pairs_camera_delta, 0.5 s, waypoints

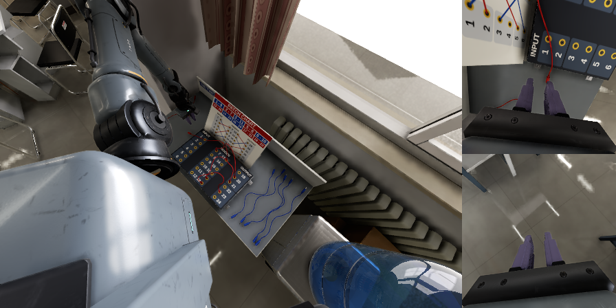R -431 470 809, -51 40 77, -29 -92 28, 24. L -236 -202 920, 8 40 91, -68 69 -24, 24. Base. Head 74 69. Camera 1745, 0 -36 -93

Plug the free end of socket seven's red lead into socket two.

R: position x=+0 y=+0 z=+0 rotation rx=+0.6 ry=-0.1 rz=-0.1 | L: position x=-54 y=-49 z=+75 rotation rx=+15.5 ry=-12.5 rz=+13.5 | base forward=+0 left=+0 turn_left=+0.0 | head pan=-0.2 tilt=+0.0
